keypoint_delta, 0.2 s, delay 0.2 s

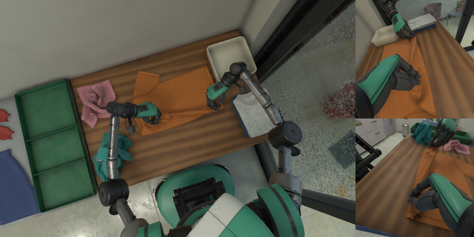R 184 1114 240, 14 87 -47, -96 0 -27, 0, tips 16 38 124, 22 51 126, 8 52 126, -12 47 122, -27 49 109. L -101 1074 163, 18 93 -32, -88 1 -47, 0, tips 15 -39 125, 21 -52 126, 4 -53 125, -13 -49 122, -27 -49 109. Base. Camera 1164, 0 99 17, 100 0 0

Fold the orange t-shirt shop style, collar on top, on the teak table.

R493508528504493489504493489t506543473i496474486m497488493r500500500l500500500 L478535547515492487513492489t507452471i497529485m500511494r500501499l500500500 B500500500
